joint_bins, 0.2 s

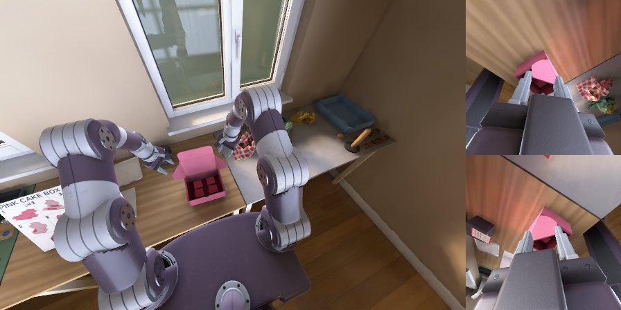R joints 1 32 19 93 23 33 28, 495 -149 1020, 7 21 -98, -73 -65 -20, 47. L joints 1 36 14 94 22 35 28, 499 147 1021, 6 -21 -98, 73 -66 19, 47. Torso joints 811. Base. Camera 13 -24 1677, 55 -20 -81, -33 -94 0

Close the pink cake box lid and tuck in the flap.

140 143 125 116 143 142 154 127 141 144 125 113 144 145 153 128 128 128 128 128
